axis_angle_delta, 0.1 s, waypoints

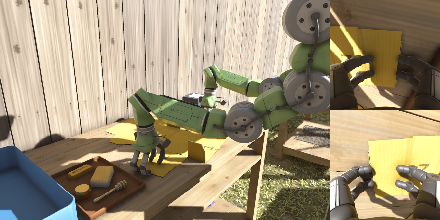R 501 -244 2, 0 13 -99, -1 99 13, 47, tips 18 -32 131, 18 31 131, -18 30 130, -18 -32 131. L 496 258 2, 0 -13 -99, -1 99 -13, 48, tips 18 33 130, 18 -31 130, -18 -31 131, -18 32 130. Base. Camera 30 887 480, 51 -80 -32, -84 -54 0

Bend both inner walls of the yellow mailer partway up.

right position: -0.1 0.4 0.8; rotation: 0.91 0.40 0.08 0.6; gripper: 4.5; thumb: 0.0 0.3 0.0; index: 0.0 -0.1 0.0; middle: 0.0 0.0 0.0; ring: 0.0 0.2 0.0
left position: 0.1 -0.4 0.9; rotation: -0.96 0.25 -0.12 0.6; gripper: 4.6; thumb: 0.0 -0.2 0.1; index: 0.0 0.0 0.0; middle: 0.0 0.0 0.0; ring: 0.0 -0.2 0.1
base: 0.1 0.1 0.0
